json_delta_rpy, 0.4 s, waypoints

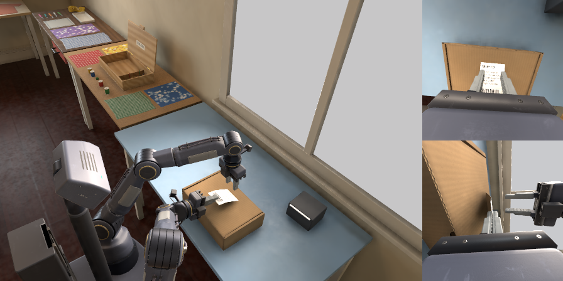R 448 3 125, 98 1 -22, 22 0 98, 0. L 533 4 160, 9 0 -100, 2 -100 0, 36. Base. Camera -51 -619 1070, 47 62 -63, 81 -58 3

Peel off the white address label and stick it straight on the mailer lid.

{"right": {"position": {"x": -3.1, "y": -0.2, "z": -7.6}, "rotation": {"roll": 0.0, "pitch": 7.5, "yaw": -0.1}, "grip": 0.02}, "left": {"position": {"x": -0.6, "y": 0.1, "z": -18.7}, "rotation": {"roll": 0.1, "pitch": 1.3, "yaw": 0.1}}, "base": {"forward": 0.3, "left": 0.0, "turn_left": 0.0}}
